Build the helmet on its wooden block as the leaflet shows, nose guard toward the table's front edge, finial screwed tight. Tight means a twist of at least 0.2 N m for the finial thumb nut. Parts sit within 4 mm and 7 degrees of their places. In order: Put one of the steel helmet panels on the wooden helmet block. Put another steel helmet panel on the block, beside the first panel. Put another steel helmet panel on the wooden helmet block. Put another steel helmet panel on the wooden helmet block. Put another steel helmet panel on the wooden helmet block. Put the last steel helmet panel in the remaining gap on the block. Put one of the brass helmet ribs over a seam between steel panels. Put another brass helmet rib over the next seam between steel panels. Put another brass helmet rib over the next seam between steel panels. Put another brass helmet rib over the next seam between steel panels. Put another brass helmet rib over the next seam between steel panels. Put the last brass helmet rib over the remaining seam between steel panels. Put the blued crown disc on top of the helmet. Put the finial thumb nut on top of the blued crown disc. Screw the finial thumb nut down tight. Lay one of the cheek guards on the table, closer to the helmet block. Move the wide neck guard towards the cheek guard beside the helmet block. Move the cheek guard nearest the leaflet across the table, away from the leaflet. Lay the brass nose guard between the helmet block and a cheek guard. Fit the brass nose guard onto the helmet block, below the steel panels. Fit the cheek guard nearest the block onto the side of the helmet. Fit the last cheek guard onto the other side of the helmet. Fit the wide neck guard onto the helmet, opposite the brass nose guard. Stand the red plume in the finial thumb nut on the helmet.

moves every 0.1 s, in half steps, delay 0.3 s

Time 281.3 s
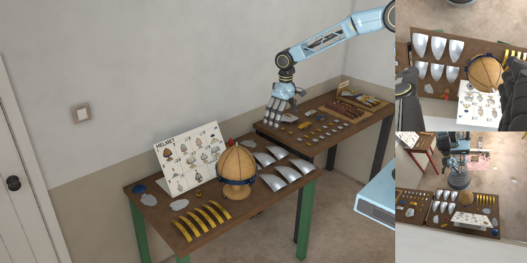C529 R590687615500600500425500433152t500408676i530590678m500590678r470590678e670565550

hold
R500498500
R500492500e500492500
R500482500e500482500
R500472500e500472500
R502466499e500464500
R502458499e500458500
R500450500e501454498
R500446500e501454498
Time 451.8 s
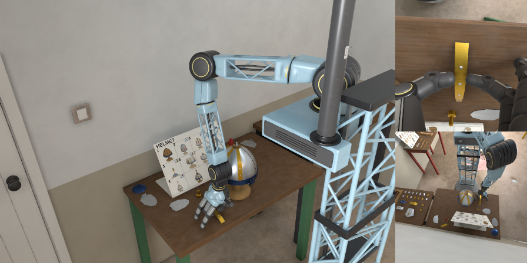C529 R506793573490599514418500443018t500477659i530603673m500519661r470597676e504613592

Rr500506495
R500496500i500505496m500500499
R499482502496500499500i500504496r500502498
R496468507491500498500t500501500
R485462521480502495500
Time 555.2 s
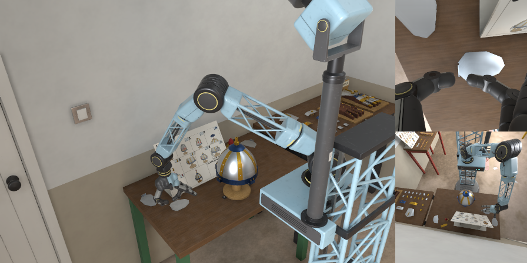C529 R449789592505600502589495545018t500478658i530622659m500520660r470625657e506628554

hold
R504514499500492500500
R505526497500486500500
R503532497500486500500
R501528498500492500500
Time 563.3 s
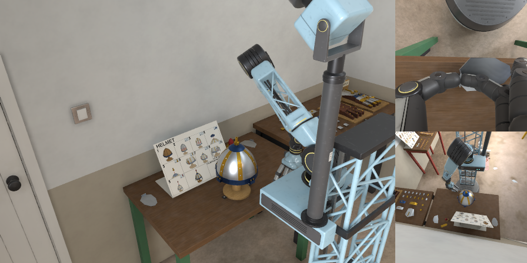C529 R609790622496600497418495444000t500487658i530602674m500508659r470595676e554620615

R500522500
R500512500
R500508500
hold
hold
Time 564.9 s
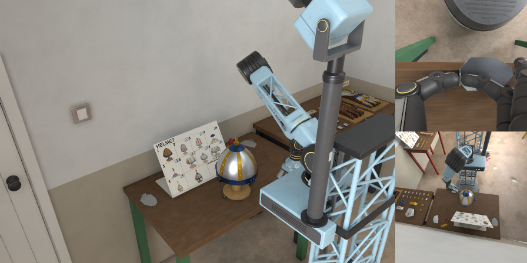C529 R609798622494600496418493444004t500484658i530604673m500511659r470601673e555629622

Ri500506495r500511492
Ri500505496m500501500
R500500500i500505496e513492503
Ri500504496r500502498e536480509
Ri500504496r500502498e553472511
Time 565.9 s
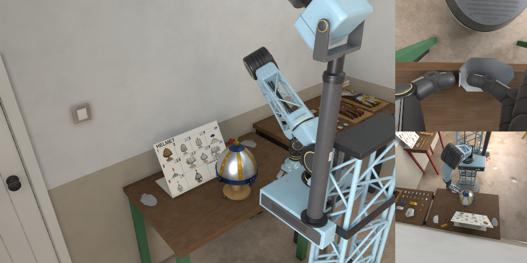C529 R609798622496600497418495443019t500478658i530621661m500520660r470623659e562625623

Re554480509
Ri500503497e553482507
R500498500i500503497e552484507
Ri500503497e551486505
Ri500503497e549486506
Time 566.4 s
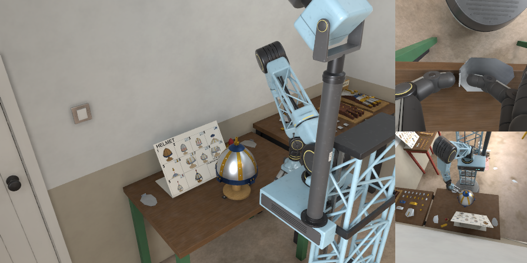C529 R609798622496600497418495443019t500478658i530619662m500520660r470623659e575619626

R500496500e548486502
R500480500e547470490
R499464504502498499500e545454474
R492452519506498498500i500506495
R485454537510496497500
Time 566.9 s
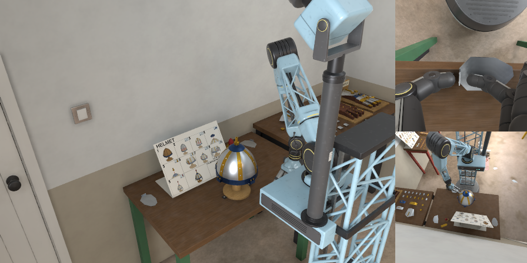C529 R609797622496600497418495444019t500478658i530616665m500520660r470622659e587616627

R477472562515494494500
R473490579518492491500i500505496
R469498593520492489500i500505496
R470496605519492487500i500505496
R471492611517494487500i500504496
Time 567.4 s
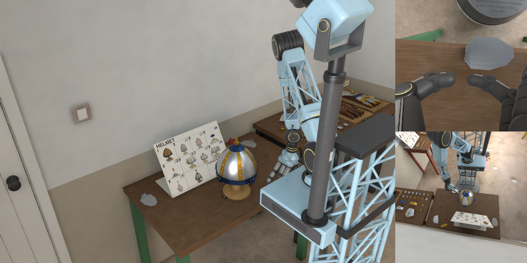C529 R606788631499600505420502440019t500478658i530618663m500520660r470622659e590605618

R470492613515494486500
R469492610512494489500
R466492606508494490500
R469492603506494492500e563508529
R472494598502494493500e569516534
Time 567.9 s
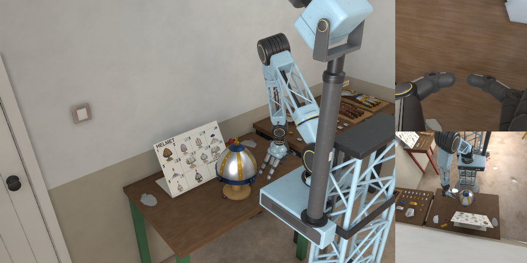C529 R599786659509598519425519437019t500478658i530624658m500520660r470622659e575608616

R469496593500496494500e570524538
R470500599497496495500e576536546
R472504605493494496500e576550553
R471506611489494499500
R472508613490494501500
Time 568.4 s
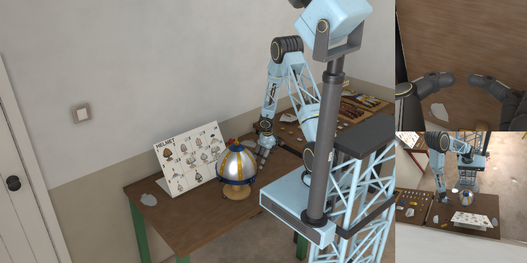C529 R591785684515597521429525434019t500478658i530624657m500520660r470622659e592611624

R470510615488494503500
R468510614487492505500
R467508612487492507500
R468506606488492511500
R468504599489492513500
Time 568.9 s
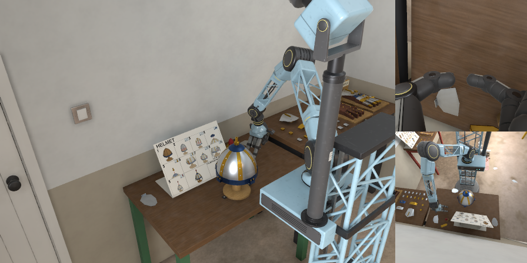C529 R583787712515598511433518428019t500478658i530624657m500520660r470622659e609629638

R471504594489494515500
R475506585492494517500
R481508569493494514500
R490508550497496511500
R494506526500498506500e508546508
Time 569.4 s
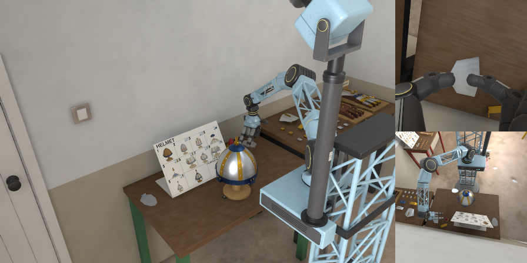C529 R575788738504600499437502422019t500478658i530624657m500520660r470622659e616655649

hold
R499500502
hold
R500500500
hold
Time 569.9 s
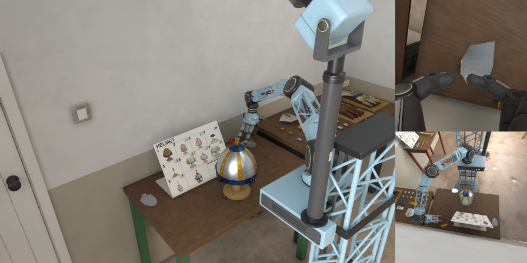C529 R574790746498600496440495420019t500478658i530624657m500520660r470622659e616672653

R501502498
R500516494
R502530491498500501500
R502534493
R501530496
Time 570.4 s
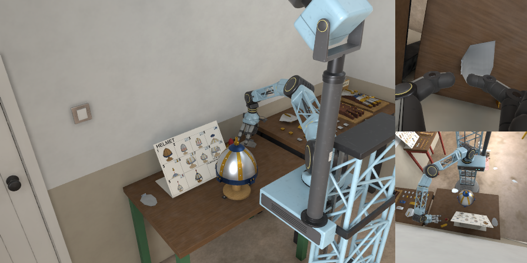C529 R573790746498600496440496420019t500478658i530624657m500520660r470622659e617672653

R501524498
R502518499
R500510500
hold
Rt500501500r500502498
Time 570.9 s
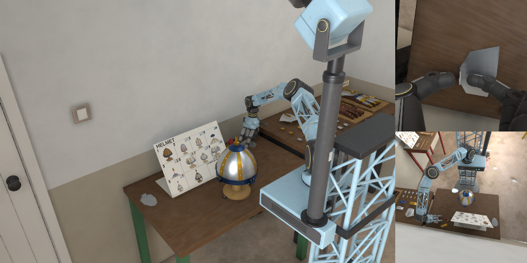C529 R574798745498600496440495420019t500478658i530624657m500520660r470622659e617676653

Rt500504500m500496500
Rt500505500m500495500
hold
Rt500504500m500495500
Rt500503500m500495500
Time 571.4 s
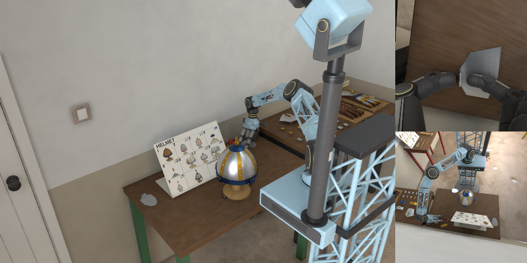C529 R574799745498600496440495420015t500479658i530624657m500518660r470622660e617677653

Rt500503500m500495500
Rt500504500m500495500
Rt500504500m500495500
Rt500504500
Rt500500499m500499499
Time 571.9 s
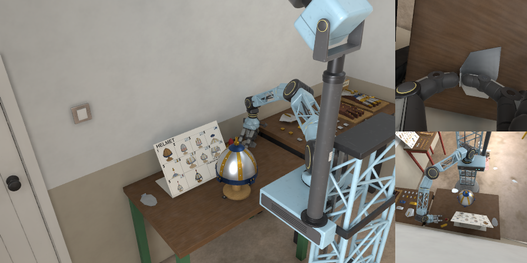C529 R574799745498600496440495420003t500484658i530624657m500511660r470621660e617677653

Rt500502498i500497503m500496497r500501499
R500502500t500504496i500493506m500493495r500497502
Ri500493506m500492495r500493506
Rt500505497i500492506m500492496r500492506
Ri500492506r500494504
Ri500492506r500495503
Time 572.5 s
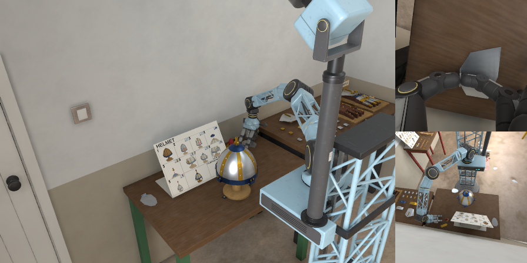C529 R574799745498600496440495420000t500487657i530620661m500508659r470618663e617677653

Ri500492505r500494504
Ri500492505r500492505
Ri500492505r500492505
R502492499i500492505
R502478499i500492505m500492496r500494504
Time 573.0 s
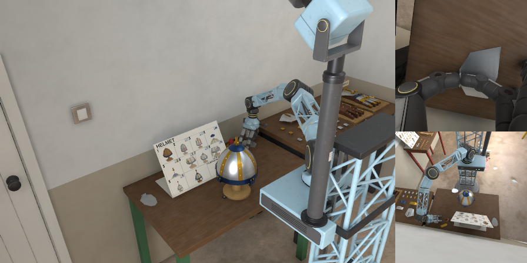C529 R574799745497600495440495420000t500487657i530610668m500507659r470610668e617677653

R505460497i500492504r500495503
R509444487
R529450461498502499500
R550472431495506497500i500496502r500499500
R568492412495508497500
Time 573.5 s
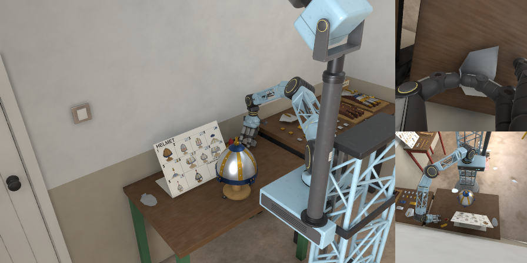C529 R574793744497600496440495420000t500487657i530600674m500507659r470602673e618674653

R572494405496508499500r500498501
R574494402496508499500r500497501
R574494402496508499500
R572496403498508499500
R572496403498508499500t500505498r500497501
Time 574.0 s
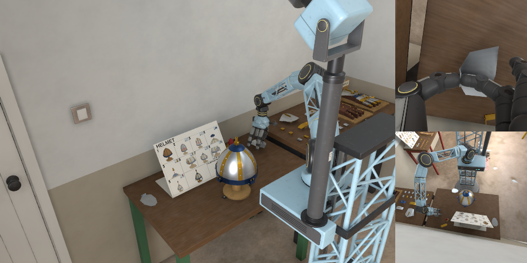C529 R589788725499600494435495424000t500487657i530595676m500507659r470600674e632654647

R571496401498508501500e545436457
R574496402498510501500
R574494402500510500500
R574494402500510500500
R571496401500510500500
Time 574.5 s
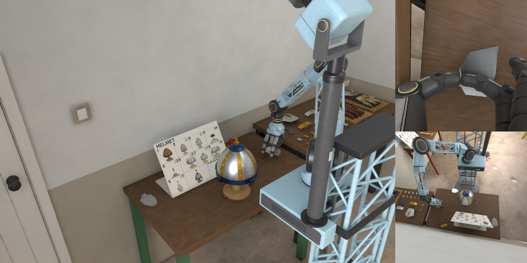C529 R607787700499600494430495429000t500487657i530595677m500507659r470596676e646636637

R574498402499510502500
R574500404499510502500
R576500404501510502500
R573502407501510502500
R570502411501510502500
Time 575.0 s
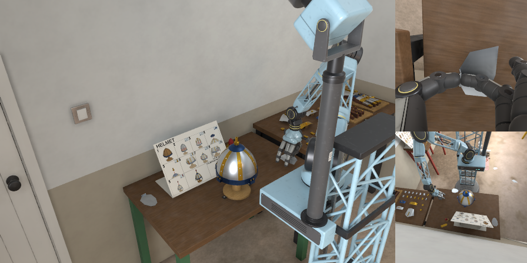C529 R626786675498600495423495436000t500487657i530595677m500507659r470595676e655621624

R559504427499508502500
R544504447499506502500
R525504469499504502500
R511502487
hold
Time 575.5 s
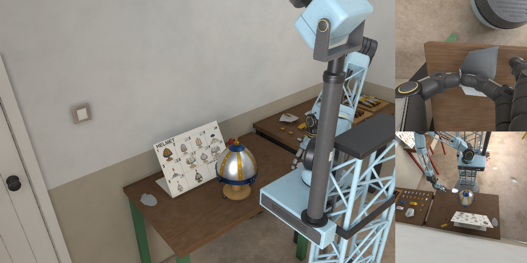C529 R643787653496600497419495442000t500487657i530595677m500507659r470595676e664613612

R498498501
hold
hold
R500518500
R500536500
R500542500
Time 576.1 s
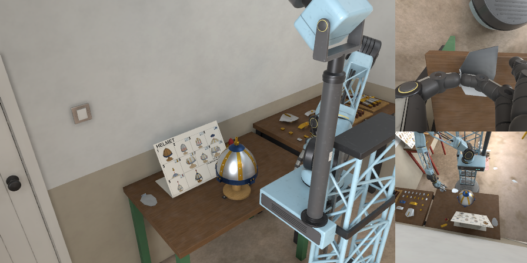C529 R645787650495600496418494443000t500487657i530595677m500507659r470595676e667612610

R502534499
R499526498
R499522498
R500512500
hold
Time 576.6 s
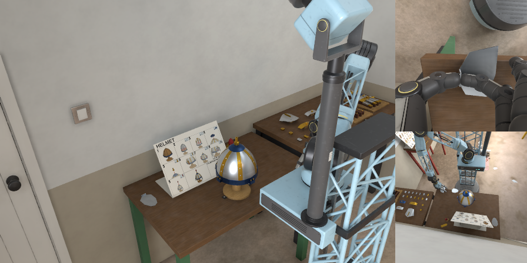C529 R645795650495600496418494443000t500487657i530595677m500507659r470595676e667618615

hold
hold
Rt500504498i500499500m500493496
Rt500501500m500498499
Rt500499500i500500501m500501500r500501500
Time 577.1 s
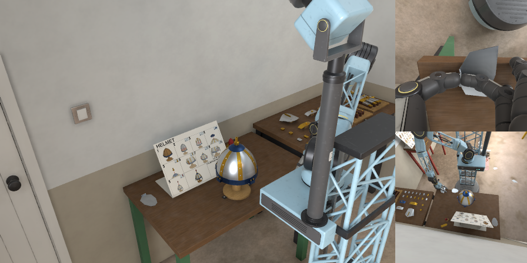C529 R645797650494600495418492443000t500487657i530596676m500507659r470596675e668620616

Ri500500501r500501500
Rt500499500r500499500
Rt500499499i500501499m500501499r500499500
Rt500497499m500503499
Rt500492500i500508495m500509500r500509496
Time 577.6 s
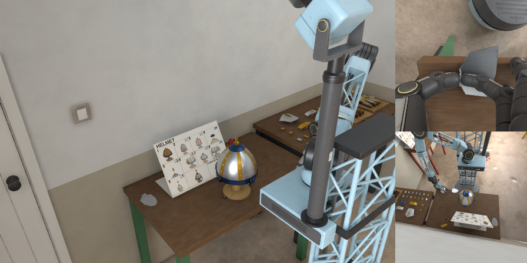C529 R645797650494600495418492443000t500486658i530597676m500509660r470597675e669620616

Rt500492500i500512493m500510500r500514492
Rt500495501i500522485m500507501r500523485
Rt500498500i500519487r500518487
Ri500514490r500514490
R500496500i500508494m500501500
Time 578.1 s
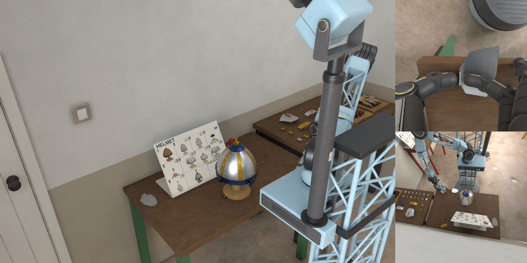C529 R645798650494600496418493443013t500480658i530603672m500516659r470604672e668620617

R500482500
R499464498502498499500
R492448494504490501500
R483444490509478502500
R472454487514464505500r500500499
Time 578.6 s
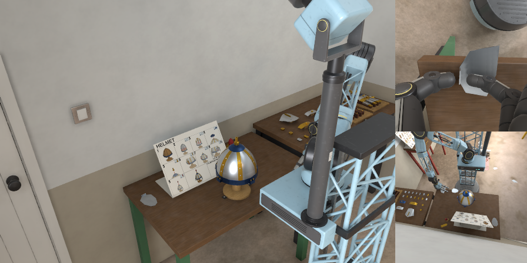C529 R645797650495600496418494443018t500478657i530624658m500519660r470624657e666619617

R461468483519454508500
R452476484521450509500r500501499
R445476486523448510500
R437476490523448510500r500503497
R436474492523448510500r500504496
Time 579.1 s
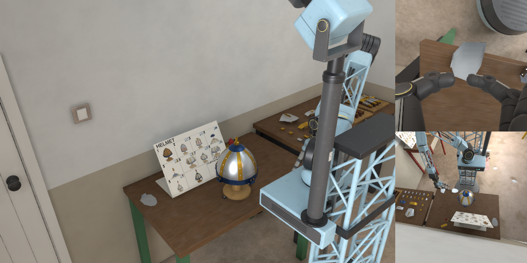C529 R640785648492600504433498425019t500478658i530624657m500520660r470622660e665608608

R430472494523448510500
R431470495524450512500
R427470496524450512500
R425470497524450512500
R421468500526450514500
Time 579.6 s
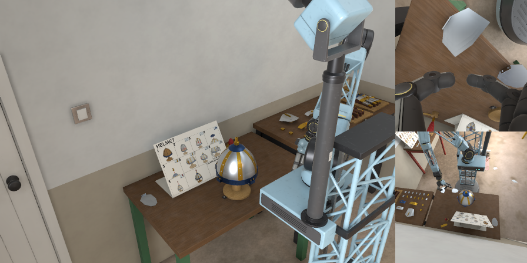C529 R624778646479596518474512404019t500478658i530624657m500520660r470621660e655601606

R419468500526450514500e495496497
R421466500527450516500e501500498
R422466502527450516500e502502501
R420464502527452516500e503504505
R420464504527452518500e504508507
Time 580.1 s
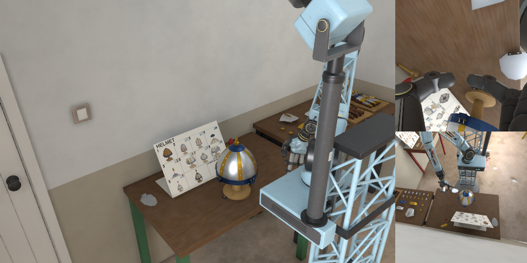C529 R603770646460588525515533407019t500478658i530624657m500520660r470621660e646597605

R423464506527454518500e505510511
R425464505529454517500e505514513
R427464505530454519500e506516517
R427466505530454519500
R429468506530454519500
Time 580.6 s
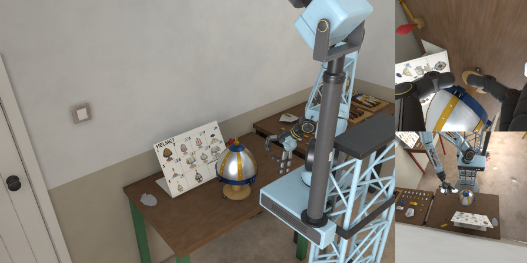C529 R583761647439576522545557431019t500478658i530624657m500520660r470621660e646597606

R429468506530454519500
R434468507532454520500
R436470507532456520500
R437472504530456521500
R437474504530456521500
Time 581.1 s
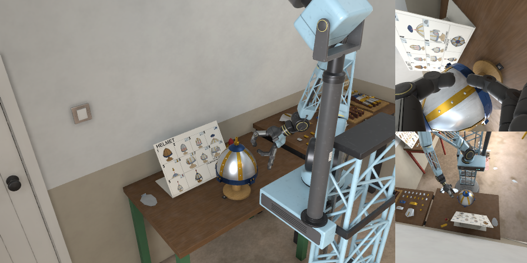C529 R563751648421561511556578471019t500478658i530624657m500520660r470621660e646601611

R436476502532456520500
R438478502532458520500
R439480497530458521500
R438482493530456521500
R440486491530456521500
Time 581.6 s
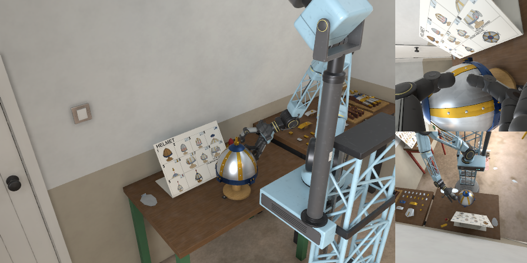C529 R546744649411546492544588516019t500478658i530624657m500520660r470621660e644608619

R439488487530456521500
R438490483530456519500
R442492482527458518500
R462494487518472512500
hold
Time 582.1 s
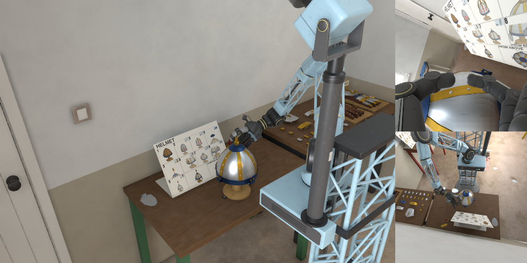C529 R531740646412535468514584552019t500478658i530624657m500520660r470621660e638618628

R500498500
hold
hold
hold
R476498488512482507500
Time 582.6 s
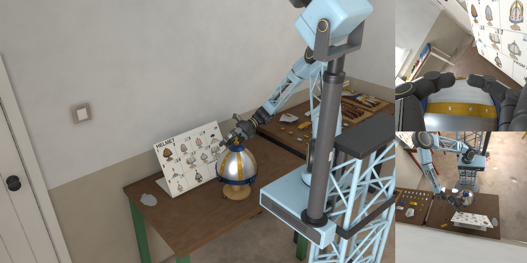C529 R523738644417533455495576564019t500478658i530624657m500520660r470621660e632622632

R448498476523464517500
R431498466528454520500
R433498464528452520500
R436498461528452520500
R434502460526454520500
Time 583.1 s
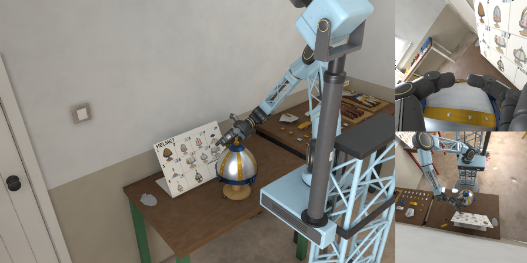C529 R518738641421532448484571569019t500478658i530624657m500520660r470621660e629624634

R434504455526454520500
R436504453526452520500
R436504453525452518500
R435508451523452519500
R437508450524452521500
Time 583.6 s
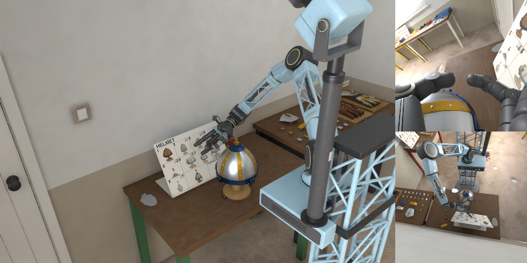C529 R502738631442535427444547568019t500478658i530624657m500520660r470621660e611631640

R437510450523452523500
R440512452523452523500
R440512452522454521500
R440514452522454521500
R440516454521452524500
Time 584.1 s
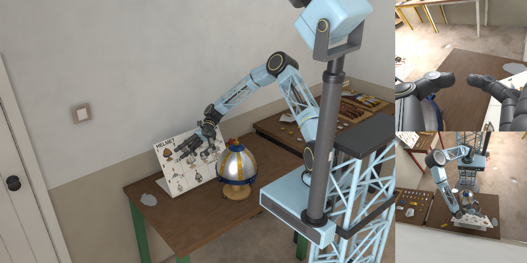C529 R486741618469544416412521543019t500478658i530624657m500520660r470621660e589637640

R439518458521452525500
R439520458521452524500
R442522459519452524500
R441524464519452526500
R442526470517452526500
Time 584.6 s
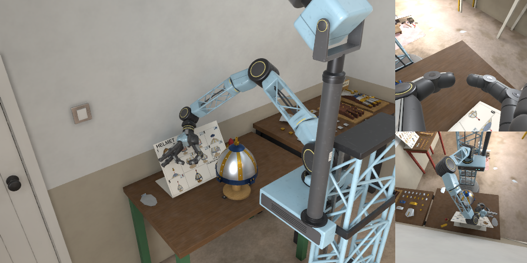C529 R471745607495556417400497504019t500478658i530624657m500520660r470621660e567643636

R443528472517452526500
R442530476517452526500
R442532482517452526500
R443534488515452527500
R442538492515452527500
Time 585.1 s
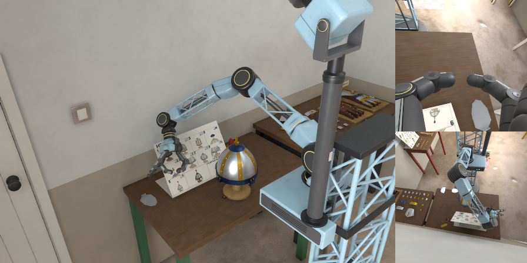C529 R456752598514569429411477460019t500478658i530624657m500520660r470621660e547649628

R444540498515452527500
R443540503515452527500
R444542508515452525500
R446544514515450525500
R447546518517450525500
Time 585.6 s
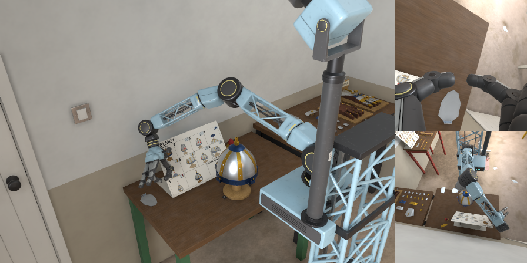C529 R442761596524582448444468424019t500478658i530624657m500520660r470621660e530657618

R448546524517450525500
R450546532516450523500
R452548537516448523500
R455548543516448521500e476536479
R456546547515448519500e480536480
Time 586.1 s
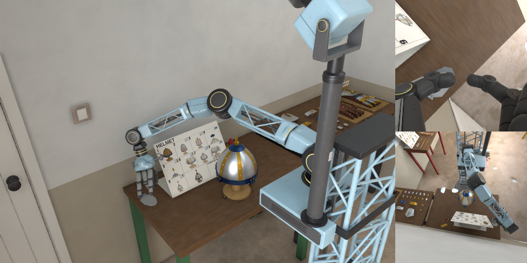C529 R427772600524592469490471405019t500478658i530624657m500520660r470621660e518666608

R462546551517450516500e483534484
R466542550517454516500
R474532542514464513500
R481520532509474510500
R492512517505486505500
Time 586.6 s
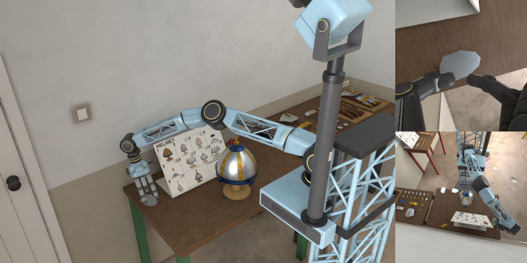C529 R416784612518598491538484409019t500478658i530624657m500520660r470621660e511677602

R498506507
hold
hold
hold
R498512499501490502500
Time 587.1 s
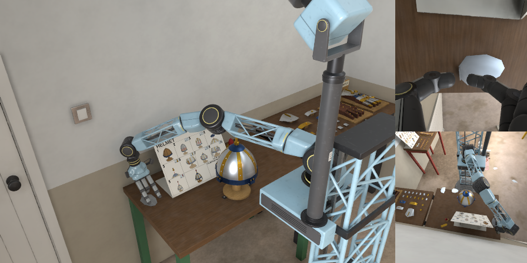C529 R412790618513599500557493418019t500478658i530624657m500520660r470621660e510680601

R495524495501482502500
R494532493500482500500
R497530495500486500500
R499528496
R502526499
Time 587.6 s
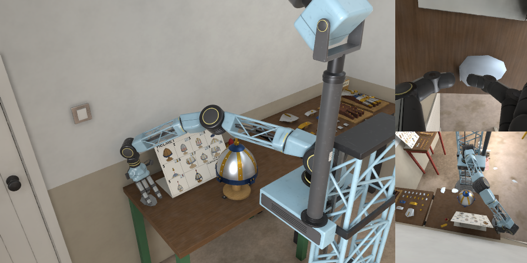C529 R411792618512599502562494422019t500478658i530624657m500520660r470621660e509681600

R500516500
hold
hold
Rt500501501m500499501r500504497
Rt500504501m500496501
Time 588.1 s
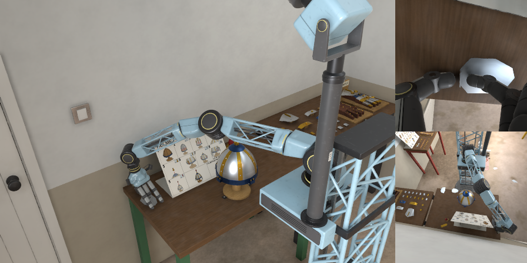C529 R411799617512599502566494426018t500478657i530624657m500519660r470621660e508686599

hold
Rt500505500m500495500
Rt500504500m500495500
Rt500504500m500495500
Rt500504500m500496501
